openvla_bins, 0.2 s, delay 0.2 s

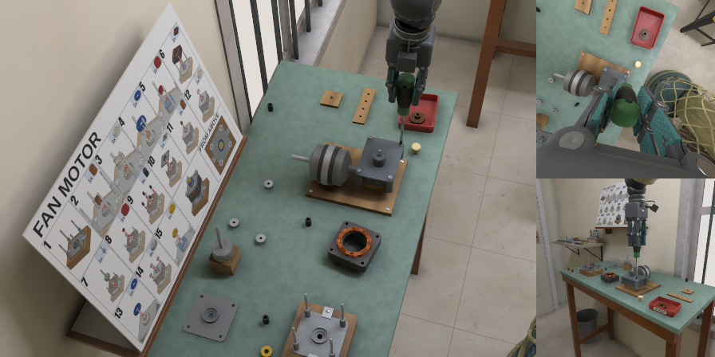R 264 -173 1377, 8 58 81, 96 16 -21, 31. Camera 1278, -9 -59 -80

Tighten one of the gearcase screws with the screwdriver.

128 129 129 134 159 170 46
